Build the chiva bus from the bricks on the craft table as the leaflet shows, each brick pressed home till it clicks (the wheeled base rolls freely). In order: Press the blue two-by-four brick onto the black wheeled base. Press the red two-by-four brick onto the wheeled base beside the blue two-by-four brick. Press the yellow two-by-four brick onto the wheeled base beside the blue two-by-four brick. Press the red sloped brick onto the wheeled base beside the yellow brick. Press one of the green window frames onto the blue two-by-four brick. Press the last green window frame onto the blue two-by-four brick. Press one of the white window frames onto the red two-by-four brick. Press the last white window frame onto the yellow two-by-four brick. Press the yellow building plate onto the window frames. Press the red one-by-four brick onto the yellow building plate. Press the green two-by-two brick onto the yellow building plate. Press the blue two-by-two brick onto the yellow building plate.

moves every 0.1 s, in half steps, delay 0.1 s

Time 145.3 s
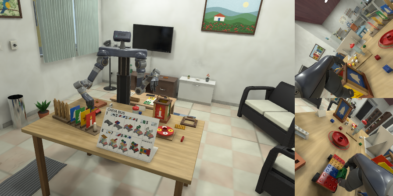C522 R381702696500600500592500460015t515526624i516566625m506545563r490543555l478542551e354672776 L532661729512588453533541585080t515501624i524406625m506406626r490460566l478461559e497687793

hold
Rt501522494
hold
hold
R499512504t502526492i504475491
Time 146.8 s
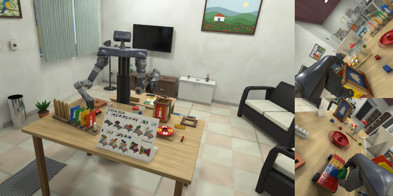C522 R382703696500600499592500460014t515526624i515566625m506545563r490543555l478542551e355672776 L532662729512588453533541585080t515501624i524406625m506406626r490460566l478461559e497687793

R499502502t500499500i500501500
Rt500498500i500503500
Rt500498500i500504500
Rt500493500i500509500m500499503r500499502l500499501
R499496502t500492500i500509500m500499507r500498506l501497503
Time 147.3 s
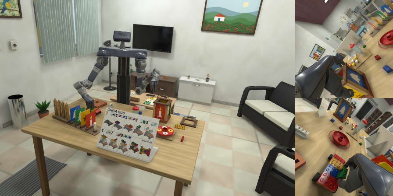C522 R381703696500600500592500460020t515522624i515570625m506545563r490543555l478542551e355672776 L532661729512588454533541585080t515501624i524406625m506406626r490460566l478461559e497687793

R499490502t500494500m500498507r500498504l501498505
R499472502m500499507r500498507e487490495
R499454502m500500505l500500502
R501446502r500499505l500501503
R501450502r500500502
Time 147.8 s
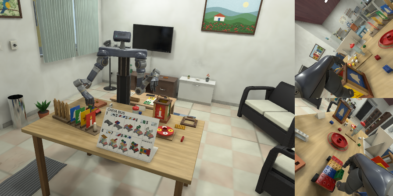C522 R381696696500600500592500460030t515515624i515578625m506543573r490540564l478539556e352670775 L532661729512588454533541585080t515501624i524406625m506406626r490460566l478461559e497687793

R501470502r500500502l500500503
Rm500500501
hold
hold
R495482505492502500500t500497500i500503500
R485468510483504502500
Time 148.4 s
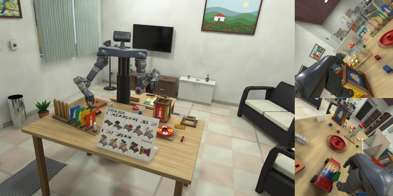C522 R381691696500600500592500460031t515515624i515578625m506543574r490540566l478539559e351668773 L532661729512588453533541585080t515501624i524406625m506406626r490460566l478461559e497687793

R466470520476504504500
R447480527472504503500
R432492532478506505500
R427504533486508505500
R433520526501506502500
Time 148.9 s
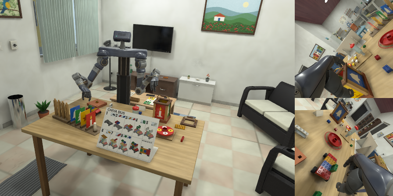C522 R370685700496598480590495457035t514512624i515581625m506543574r490540566l478539559e352673784 L532661729512588453533541585080t515501624i524406625m506406626r490460566l478461559e498687793

R443538520515506498500e485492510
R460552512524506494500
R476560506527506493500
R491558502522504495500
R498548501513502497500
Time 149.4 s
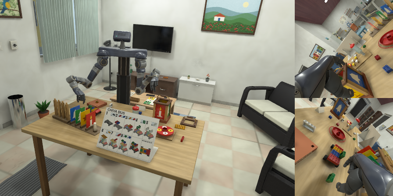C522 R356696705499600493587498451035t514512624i515581625m506543574r490540566l478539559e350673787 L532661729512588453533541585080t515501624i524406625m506406626r490460566l478461559e497687793

R501530502507502498500
R501516502
hold
L501500502
hold
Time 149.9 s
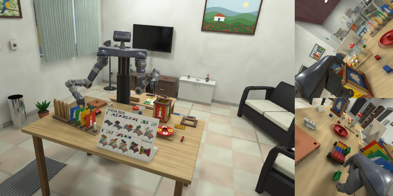C522 R356704706501600500586500450035t514512624i515581625m506543574r490540566l478539559e350673786 L532661729512588453533541585080t515501624i524406625m506406626r490460566l478461559e497687793

hold
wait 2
R500516500499504502500t501504500i501497500
R498532499499508502500t501509500i501492500m500500498r500500498l501500499
R500536500t500503500i500497500m500500499r500500499l501500501
R500534500t500499500i500501500m499500500r500501500
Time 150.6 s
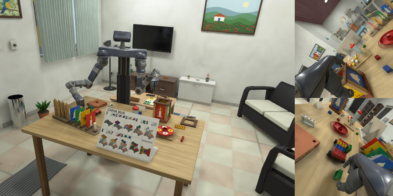C522 R356709705500600500585500447027t515517624i516576625m506543574r490540565l479539559e352674787 L532662729512588454533541585080t515501624i524406625m506406626r490460566l478461559e497687793

R499530502m500500501r500500501
R501524502
R501512502
hold
hold
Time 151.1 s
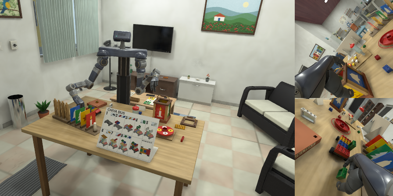C522 R356715705500600500585500447031t515515624i515579625m506543574r490540566l479539560e354676788 L532662729512588453533541585080t515501624i524406625m506406626r490460566l478461559e497687793

hold
hold
Rt500506500i500495500
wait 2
Rt500504500i500496500
Rt500503500i500496500
Rt500503500i500496500
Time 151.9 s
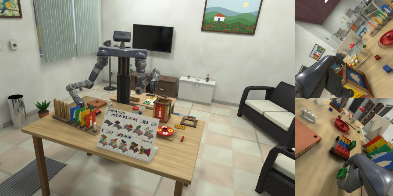C522 R356715705500600500585500447023t515521624i515573625m506543574r490540566l479539560e354676788 L532662729512588453533541585080t515501624i524406625m506406626r490460566l478461559e497687793

Rt500503500i500496500
Rt500503500i500496500
Rt500503500i500496500
Rt500501500i500501500
Rt500505499i500495499m500500499r500500499l500500499
Rt501512497i501488497m500500497r500500497l500500497
Rt501517496i502482495
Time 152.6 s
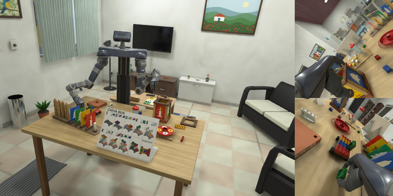C522 R356715705500600500585500447016t515525624i515568625m507543574r490540566l479539559e354676788 L532662729512588453533541585080t515501624i524406625m506406626r490460566l478461559e497687793

Ri502484495m500500497r500500497
R499492502t501517496i502483495m500500497r500500497l501500498
R499482502m500500497r500500497l501501498
R502466501m500500497r500500497l501501498
R502448501m500500497r500500497l500500498
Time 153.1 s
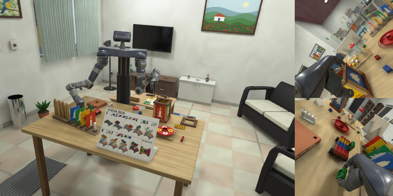C522 R356712705500600500585500447014t515526624i515567625m507544569r490540561l479540555e353675788 L532662729512588453533541585080t515501624i524406625m506406626r490460566l478461559e497687793

R501442502496500501500e484490500
R501446504487498503500m500500497r500501497l500500498
R502442507480496507500
R506430508473494509500
R519424507468494510500m500501498r499501499l500501498
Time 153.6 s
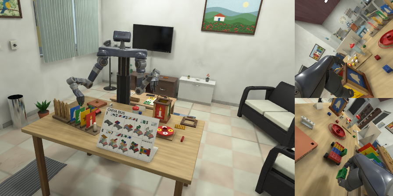C522 R356697705496599488586498449014t515526624i515567625m507544565r491541557l479540553e351674789 L532662729512588454533541585080t515501624i524406625m506406626r490460566l478461559e497687793

R533426507471494509500
R554440508481492503500
R578460508492492498500r500502499
R590484505506492493500
R584504503523492492500
